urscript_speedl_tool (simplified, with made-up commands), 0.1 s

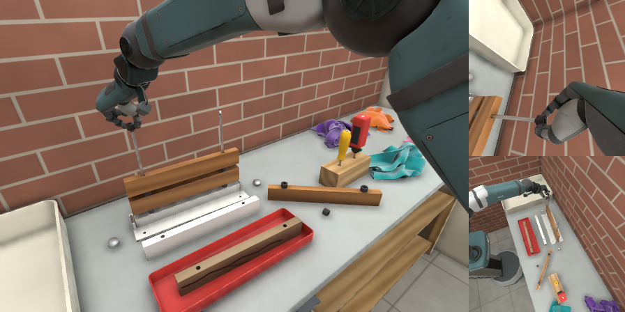R -256 219 571, 4 84 54, -100 -1 8, 6, tips 14 32 124, 15 63 125, 7 43 67. Base. Camera 527, -1 48 88, 100 3 0

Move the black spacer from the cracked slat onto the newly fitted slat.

speedl(in_tool([0.017, 0.000, 0.011, 0.00, 0.00, 0.00]), a=5)
rq_move(255)
set_thumb([0.000, 0.000, 0.000])
set_index([0.000, 0.000, 0.000])
set_middle([0.000, 0.000, 0.000])
set_base([0.000, 0.000, 0.00])
